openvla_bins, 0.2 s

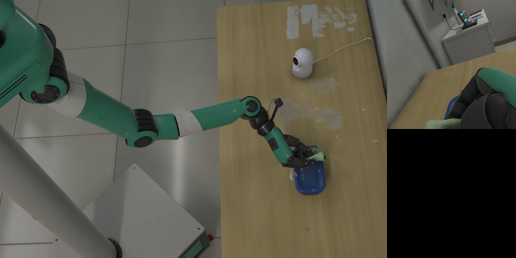R 389 97 1707, 88 28 38, -7 88 -47, 0, tips 23 50 151, 26 72 154, 9 56 78. Camera 2396, -13 -48 -87

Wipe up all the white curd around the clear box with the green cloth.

128 131 126 128 128 128 0 128 128 128 128 128 128 128 128 128
